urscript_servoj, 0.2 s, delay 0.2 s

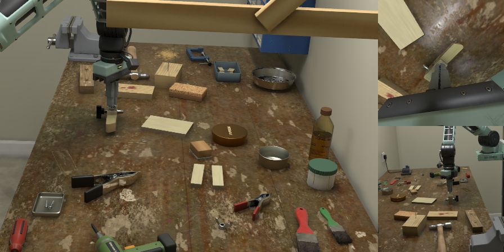R joints -37 53 30 91 -34 45 -64, 523 350 975, 0 0 -100, -56 -83 0, 2. Torso joints 789. Camera 622 -1276 1651, 7 91 -41, 100 -5 6
servoj([-0.6525, 0.9237, 0.5266, 1.5906, -0.5967, 0.7907, -1.1152])
rq_move(251)
set_torso([0.789])

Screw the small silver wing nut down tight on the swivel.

servoj([-0.8107, 0.8798, 0.2828, 1.5919, -0.3362, 0.7157, -0.2864])
rq_move(255)
